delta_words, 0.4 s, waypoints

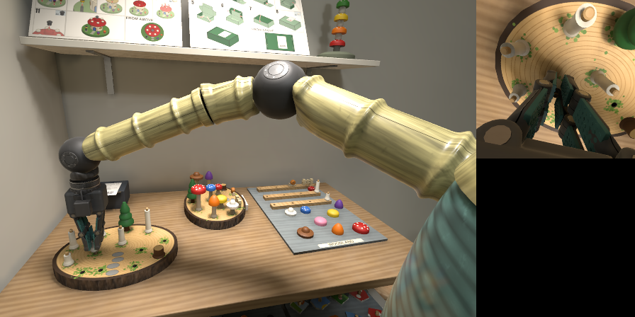R -364 406 563, 0 100 0, 96 0 27, 10. Base. Camera 480, 1 29 96, 100 -4 0

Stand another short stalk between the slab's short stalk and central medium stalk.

R down 13 tipaway 0 close 10 B500500500
